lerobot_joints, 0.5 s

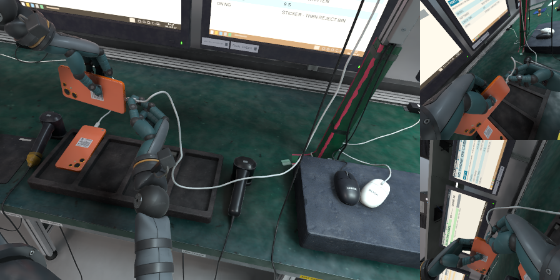R joints 8 7 -34 106 -134 5 -107, 462 88 1043, 20 91 37, 98 -18 -9, 0, tips 17 51 121, 15 64 126, 7 45 63, -10 43 56, -22 42 51. L joints 68 62 -48 118 75 -76 38, 454 168 1052, 1 -19 -98, -96 27 -6, 3, tips 17 -46 123, 22 -68 128, 4 -61 126, -13 -58 122, -26 -53 107. Torso joints 730. Camera 70 -272 1409, 69 29 -66, 45 -89 8
{"right_j1.pos": 8.3, "right_j2.pos": 7.5, "right_j3.pos": -33.7, "right_j4.pos": 105.7, "right_j5.pos": -133.5, "right_j6.pos": 4.7, "right_j7.pos": -106.9, "right_grip.pos": 0, "right_thumb_x.pos": 17.3, "right_thumb_y.pos": 50.7, "right_thumb_z.pos": 120.6, "right_index_x.pos": 15.0, "right_index_y.pos": 63.7, "right_index_z.pos": 126.3, "right_middle_x.pos": 6.6, "right_middle_y.pos": 44.7, "right_middle_z.pos": 62.5, "right_ring_x.pos": -9.8, "right_ring_y.pos": 42.6, "right_ring_z.pos": 56.3, "right_little_x.pos": -21.6, "right_little_y.pos": 41.6, "right_little_z.pos": 51.3, "left_j1.pos": 68.0, "left_j2.pos": 62.3, "left_j3.pos": -48.1, "left_j4.pos": 117.8, "left_j5.pos": 75.0, "left_j6.pos": -75.6, "left_j7.pos": 38.2, "left_grip.pos": 3, "left_thumb_x.pos": 17.3, "left_thumb_y.pos": -46.3, "left_thumb_z.pos": 122.7, "left_index_x.pos": 21.6, "left_index_y.pos": -68.0, "left_index_z.pos": 127.6, "left_middle_x.pos": 3.9, "left_middle_y.pos": -61.3, "left_middle_z.pos": 126.2, "left_ring_x.pos": -12.8, "left_ring_y.pos": -57.8, "left_ring_z.pos": 122.0, "left_little_x.pos": -25.8, "left_little_y.pos": -52.8, "left_little_z.pos": 106.6, "t1.pos": 729.9}

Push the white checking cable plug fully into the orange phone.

{"right_j1.pos": 24.7, "right_j2.pos": 25.5, "right_j3.pos": -48.9, "right_j4.pos": 103.0, "right_j5.pos": -120.3, "right_j6.pos": -3.9, "right_j7.pos": -96.9, "right_grip.pos": 0, "right_thumb_x.pos": 17.9, "right_thumb_y.pos": 64.6, "right_thumb_z.pos": 114.0, "right_index_x.pos": 20.8, "right_index_y.pos": 30.7, "right_index_z.pos": 114.0, "right_middle_x.pos": 6.6, "right_middle_y.pos": 44.8, "right_middle_z.pos": 63.2, "right_ring_x.pos": -9.9, "right_ring_y.pos": 42.7, "right_ring_z.pos": 56.1, "right_little_x.pos": -21.6, "right_little_y.pos": 41.6, "right_little_z.pos": 50.3, "left_j1.pos": 68.0, "left_j2.pos": 62.2, "left_j3.pos": -48.0, "left_j4.pos": 117.8, "left_j5.pos": 75.2, "left_j6.pos": -75.6, "left_j7.pos": 38.1, "left_grip.pos": 0, "left_thumb_x.pos": 16.1, "left_thumb_y.pos": -59.0, "left_thumb_z.pos": 116.8, "left_index_x.pos": 21.6, "left_index_y.pos": -59.3, "left_index_z.pos": 125.8, "left_middle_x.pos": 4.1, "left_middle_y.pos": -57.9, "left_middle_z.pos": 124.6, "left_ring_x.pos": -12.8, "left_ring_y.pos": -57.7, "left_ring_z.pos": 122.0, "left_little_x.pos": -25.7, "left_little_y.pos": -52.8, "left_little_z.pos": 106.6, "t1.pos": 729.9}
